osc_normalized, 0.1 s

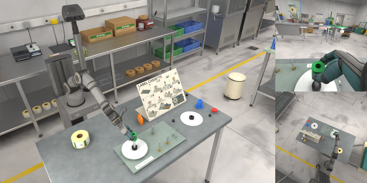R 706 128 147, 28 57 -77, 89 -45 0, 31, tips 13 18 104, 18 61 106, 3 61 105. Base. Camera 1472 -340 1062, -69 47 -55, 58 81 -4

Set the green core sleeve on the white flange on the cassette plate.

[-0.005, 0.004, -0.010, 0.000, 0.000, 0.000, 0.61, 0.000, 0.000, 0.000, 0.000, 0.000, 0.000, 0.000, 0.000, 0.000, 0.000, 0.000, 0.000]
